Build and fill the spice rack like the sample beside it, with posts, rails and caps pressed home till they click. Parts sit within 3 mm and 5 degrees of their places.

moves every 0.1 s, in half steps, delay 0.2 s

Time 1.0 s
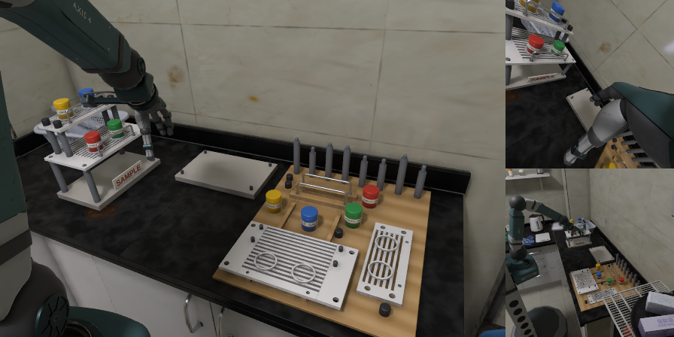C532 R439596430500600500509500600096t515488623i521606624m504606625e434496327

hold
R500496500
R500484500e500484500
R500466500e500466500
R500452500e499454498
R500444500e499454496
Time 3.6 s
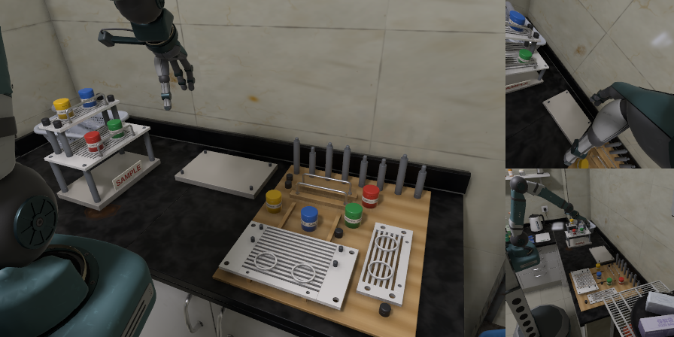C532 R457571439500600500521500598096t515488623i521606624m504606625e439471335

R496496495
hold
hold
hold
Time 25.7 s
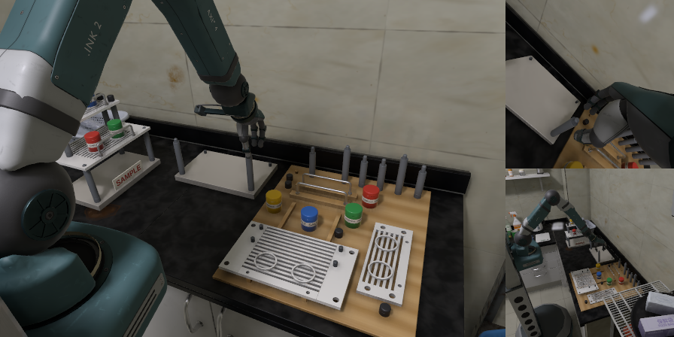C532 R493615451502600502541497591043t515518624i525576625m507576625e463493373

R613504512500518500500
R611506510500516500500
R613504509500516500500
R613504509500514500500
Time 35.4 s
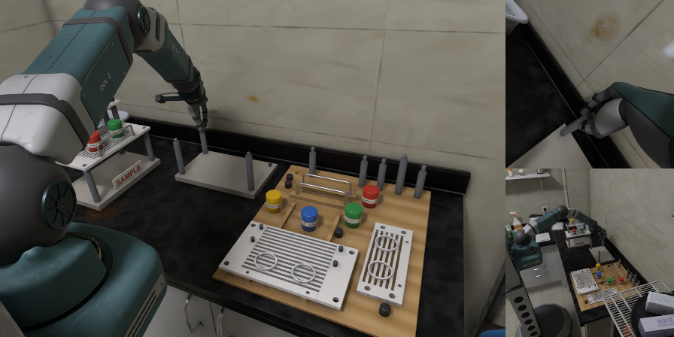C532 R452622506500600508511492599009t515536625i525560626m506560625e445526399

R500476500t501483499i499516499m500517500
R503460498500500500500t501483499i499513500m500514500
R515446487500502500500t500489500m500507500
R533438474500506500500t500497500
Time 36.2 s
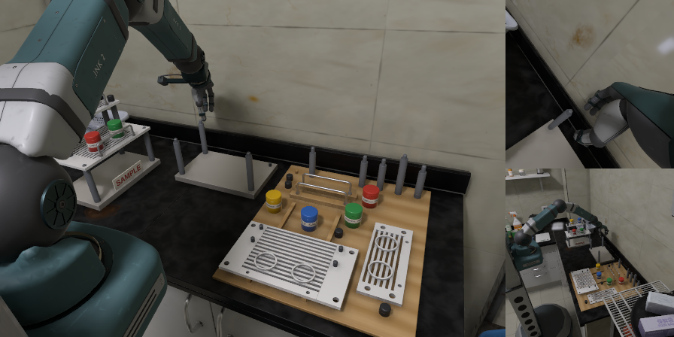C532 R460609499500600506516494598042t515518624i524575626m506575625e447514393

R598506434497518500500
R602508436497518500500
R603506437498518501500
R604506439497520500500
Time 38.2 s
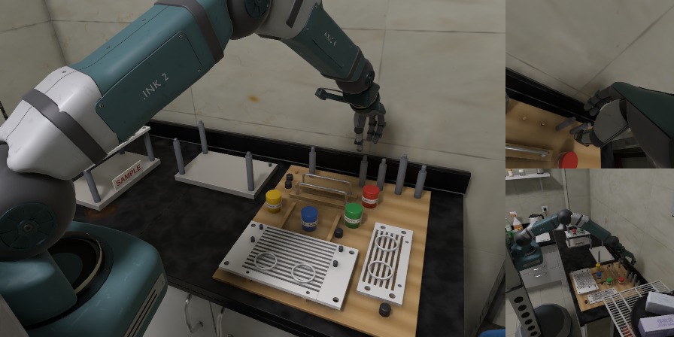C532 R569614447500600501573500568042t515518624i524576626m506575625e492517372

R576504479500510500500
R555502484
R530500493500502497500
hold
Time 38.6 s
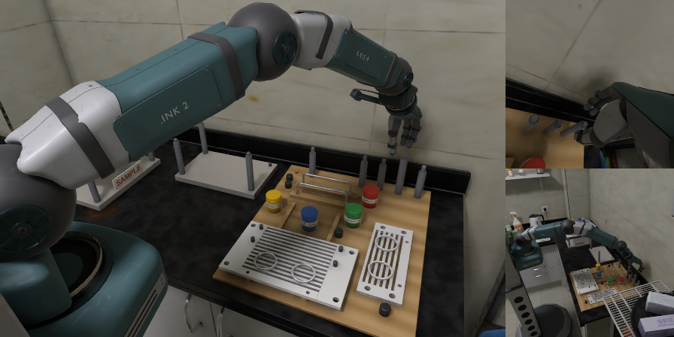C532 R585615443499600500578501562042t515518624i524576626m506575625e501531370

hold
hold
hold
R500516500t500506500i500494500m500495500
R499532498
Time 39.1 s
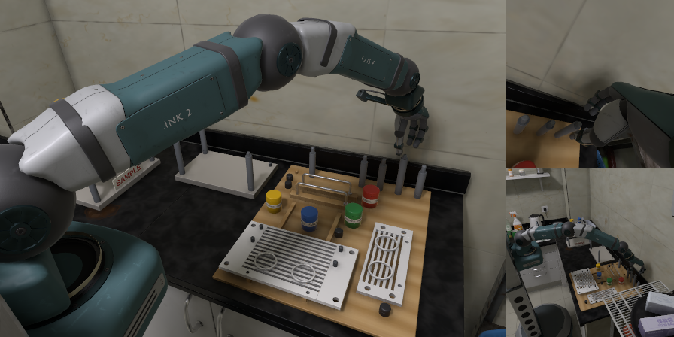C532 R589615442501600500579500562042t515518624i524576626m506575625e502534369

R499540498t500505500i500494500m500495500
R500536500t500504500i500495500m500495500
R500530500t500504500m500496500
R500522500t500499500i500499500m501500500
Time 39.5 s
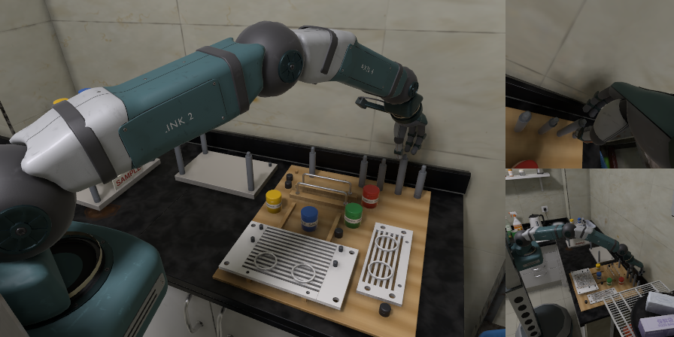C532 R589620442501600500579500562031t515523624i524570626m506570625e503537370

R500512500t500504499i500496499m500498499
Rt500502500i500499500m500499500
Rt500505499i500497499m500498499
Rt501510498i499496499m500496499
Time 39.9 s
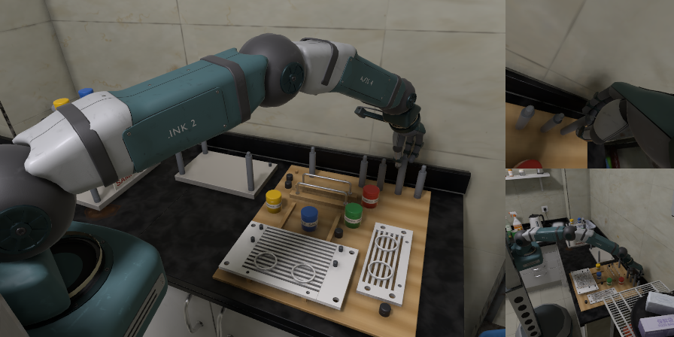C532 R589625442501600500579500562026t515526624i524566625m507567625e503541370

Rt499506500i498496500m498496500
Rt499504501i498496500m498496501
Rt499503501i498496500m498496500
Rt499503501m499495499
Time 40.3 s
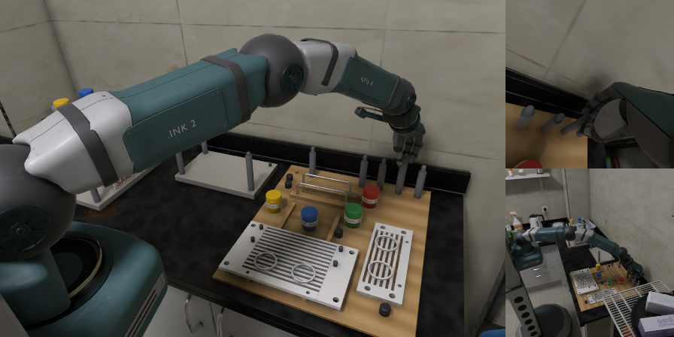C532 R589625442501600500579499562015t516533623i523562625m506564624e503541370

Rt498504501i499496500m499495499
Rt499506500m500495500
Rt500512497i500496499m500495499
Rt500514497i500494499
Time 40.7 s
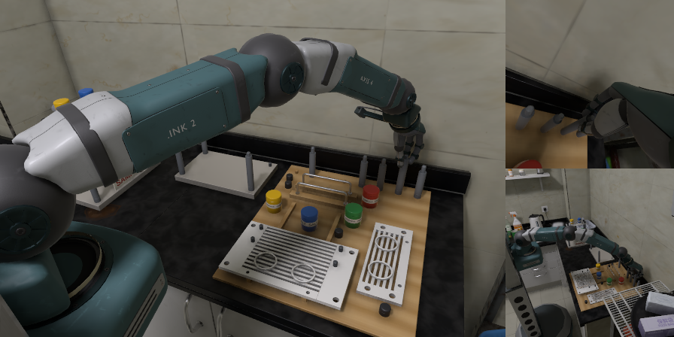C532 R589625442501600500579499562012t514533625i521560625m504560625e503541370

Rt500514496
hold
hold
R500492500
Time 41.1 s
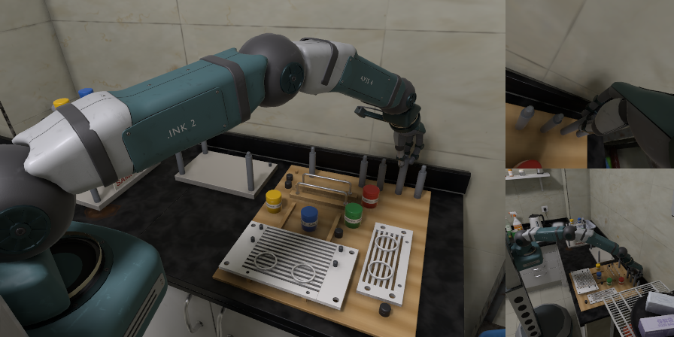C532 R589625442501600500579499562009t513535626i521559626m503560626e503541370

R500478500
R500454500
R499434498
R497410500
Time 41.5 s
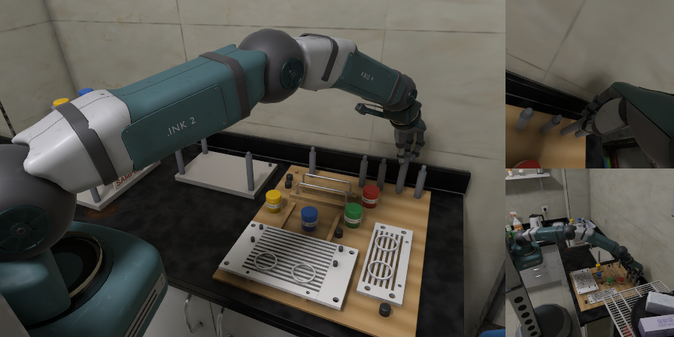C532 R589622442501600500579500562009t513535626i522559626m503560626e503539370

R494398502
R476396505500498503500
R455406506498496501500
R427440509500492500500
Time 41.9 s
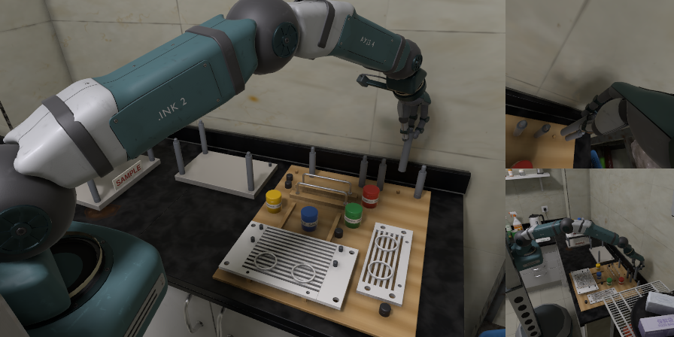C532 R588603442501600500579499562009t513535626i522559626m503560626e501528369

R405478513500490500500
R394506518498488501500
R393518524498486501500
R394522528500484500500
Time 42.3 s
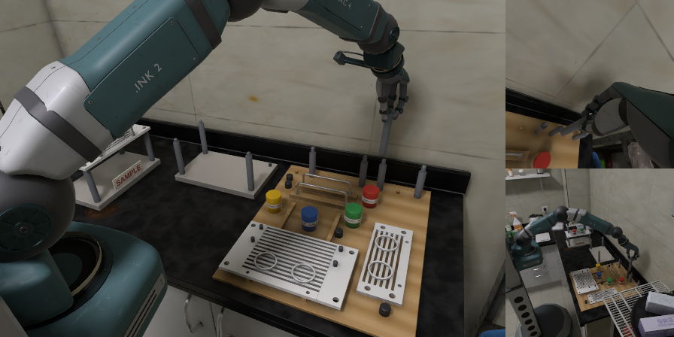C532 R572593444500600501575499566009t513535626i522559626m503560626e493511367

R395522532500484500500
R397522538500484500500
R398524543498484501500
R399524549498482501500
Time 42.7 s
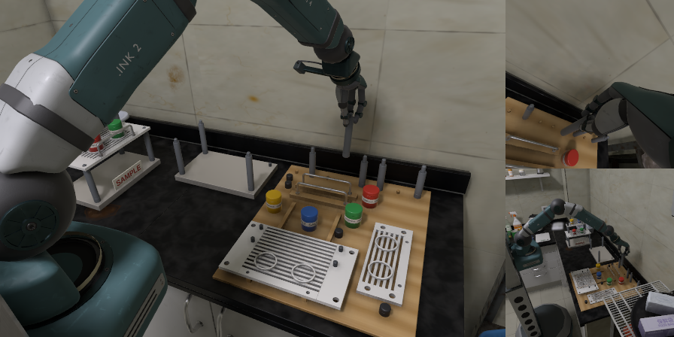C532 R550598450501600500567499574009t513535626i522559626m503560626e483502368

R402524552500482500500
R403524556500482500500
R406524561500482500500
R411524568500482500500
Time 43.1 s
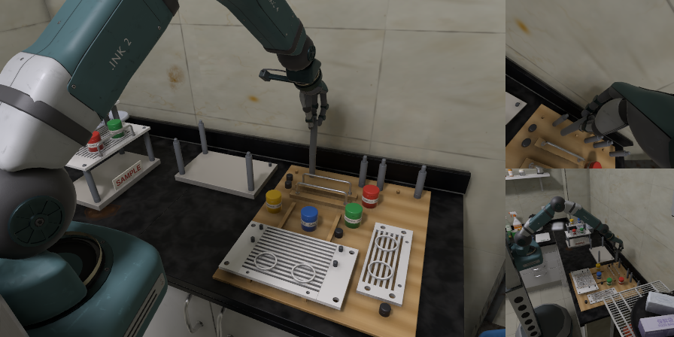C532 R530603459501600500557499582009t513535626i522559626m503560626e476501373

R418522570500484500500
R426520564500486500500
R439518555502488499500
R455512540502490499500
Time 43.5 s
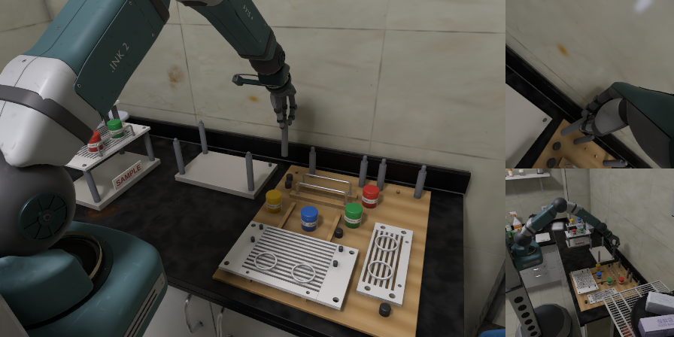C532 R513608473501600500546500589009t513535626i522559626m503560626e470505380

R468508528500494500500
R483502515
R494502505
hold
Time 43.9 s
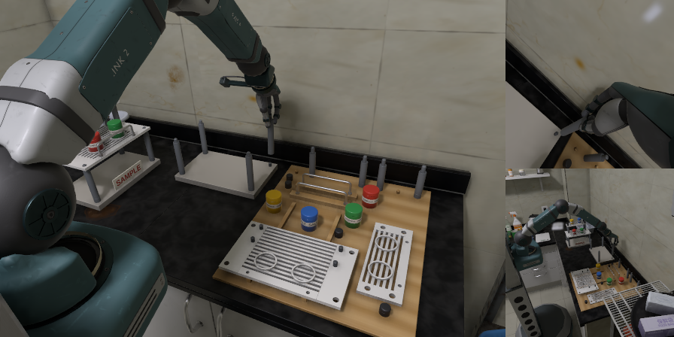C532 R505610480501600500540499592009t513535626i522559626m503560626e467509385

hold
hold
R504514499502506503500
R506528498503512508500
R508534497503512508500
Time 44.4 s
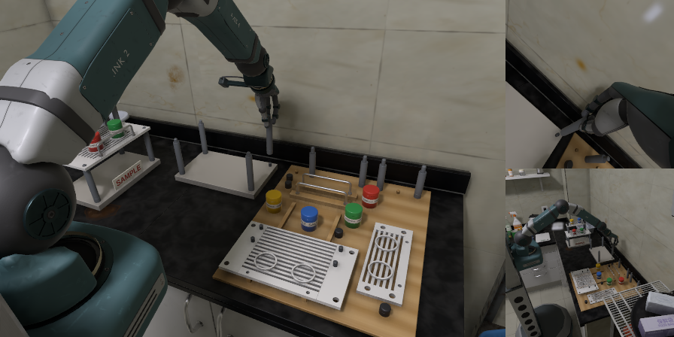C532 R504610481500600501540499591009t513535626i522559626m503560626e466509385

R506528498502508506500
R504524499
R503518500501502502500
R500516500
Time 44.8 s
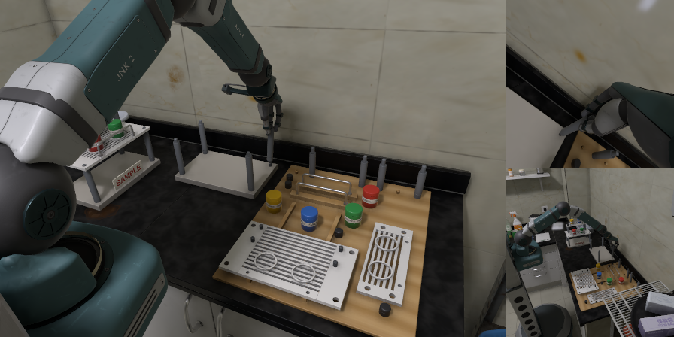C532 R506617480496600502547500588009t513535626i522559626m503560626e468513387

R499514498
hold
R500502500
hold
